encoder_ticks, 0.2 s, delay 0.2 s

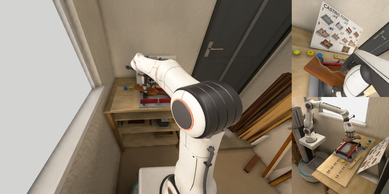R joints -18 11 93 -53 67 48, 669 105 138, 0 0 -100, 83 -56 0, 35, tips 21 28 177, 21 104 178, 9 64 89, -14 60 80, -31 60 72. Torso joints 406. Camera 26 153 601, 76 -3 -65, -4 -100 0
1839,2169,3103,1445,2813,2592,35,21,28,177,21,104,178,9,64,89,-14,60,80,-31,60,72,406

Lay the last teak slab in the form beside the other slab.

1948,2118,3163,1648,2630,2317,20,23,51,172,24,82,174,9,64,89,-14,60,79,-31,60,72,406
